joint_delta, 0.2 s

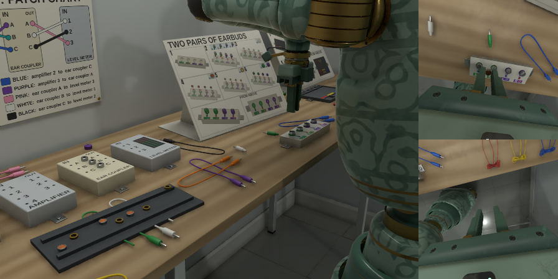R joints 125 100 -104 134 138 -124 63, 308 -415 193, 1 1 -100, 26 -97 -1, 25. L joints 104 12 -106 111 115 -90 138, 374 2 94, -1 1 -100, 21 -98 -1, 14. Torso joints 286. Base. Camera -367 832 405, 76 -55 -35, -59 -81 0

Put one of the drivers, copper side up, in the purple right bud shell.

R500500499499499502498500 L488405510396515498502499 B500500500
